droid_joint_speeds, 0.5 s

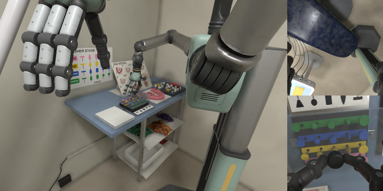R joints 114 60 -123 118 -71 6 83, 455 -309 118, 2 5 -100, 46 89 6, 19, tips 0 -19 144, 23 78 145, 0 18 146, -23 82 144. L joints 16 146 -3 112 -83 57 -165, 319 460 457, 0 0 -100, 0 -100 0, 126, tips 0 76 145, 23 -74 147, 0 -74 147, -23 -74 147. Torso joints 773. Base. Camera 164 676 520, 21 -90 -39, -97 -25 7

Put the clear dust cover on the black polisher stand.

[-0.03, -0.01, 0.00, -0.01, 0.02, -0.02, -0.01, 0.96, 0.000, 0.000, 0.000, 0.000, 0.000, 0.000, 0.000, 0.000, 0.000, 0.000, 0.000, 0.000, 0.00, 0.00, 0.00, 0.00, 0.00, 0.00, 0.00, 0.00, 0.000, 0.000, 0.000, 0.000, 0.000, 0.000, 0.000, 0.000, 0.000, 0.000, 0.000, 0.000, 0.000, 0.000, 0.000, 0.000]
